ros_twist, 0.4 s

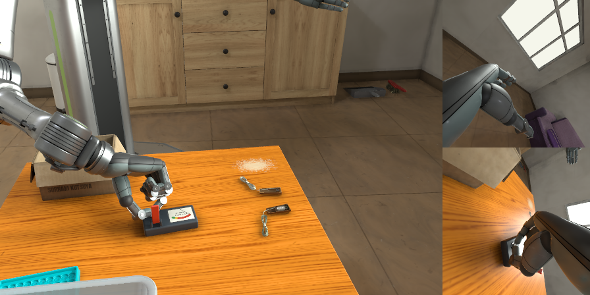R 603 -392 25, 50 2 -86, -4 100 -1, 0, tips 21 43 128, 22 66 130, 8 52 81, -12 50 72, -26 48 65. L 547 471 355, 74 -67 -6, -67 -74 8, 114, tips 18 13 147, 25 -124 148, 5 -124 149, -15 -125 145, -33 -123 122. Camera 1116 -834 546, -54 69 -48, 79 61 -1

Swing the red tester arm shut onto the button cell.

right_twist: {linear: {x: 0.000, y: 0.000, z: 0.000}, angular: {x: 0.00, y: 0.00, z: 0.00}}
right_gripper: {position: 0.007}
right_thumb: {thumb_x: 0.001, thumb_y: -0.012, thumb_z: 0.000}
right_index: {index_x: -0.002, index_y: 0.018, index_z: 0.000}
right_middle: {middle_x: 0.000, middle_y: -0.003, middle_z: 0.010}
right_ring: {ring_x: 0.000, ring_y: -0.005, ring_z: 0.010}
right_little: {little_x: 0.002, little_y: -0.005, little_z: 0.007}
left_twist: {linear: {x: 0.000, y: 0.000, z: 0.000}, angular: {x: 0.00, y: 0.00, z: 0.00}}
left_gripper: {position: 0.114}
left_thumb: {thumb_x: 0.000, thumb_y: 0.000, thumb_z: 0.000}
left_index: {index_x: 0.000, index_y: 0.000, index_z: 0.000}
left_middle: {middle_x: 0.000, middle_y: 0.000, middle_z: 0.000}
left_ring: {ring_x: 0.000, ring_y: 0.000, ring_z: 0.000}
left_little: {little_x: 0.000, little_y: 0.000, little_z: 0.000}
